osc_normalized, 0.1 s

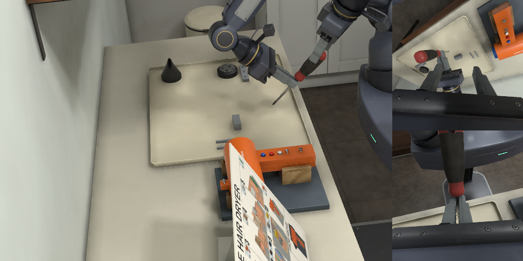R 343 -124 901, -76 12 -63, 16 99 0, 5. L 296 -13 1047, 34 -27 -90, 60 80 -1, 56. Base. Camera 617 1322 1810, -1 -81 -58, -99 7 -9

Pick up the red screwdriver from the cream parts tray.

[0.006, 0.058, 0.018, 0.017, 0.046, -0.101, 1.00, 0.000, 0.000, 0.000, 0.000, 0.000, 0.000, -0.01, 0.000, 0.000, 0.000]
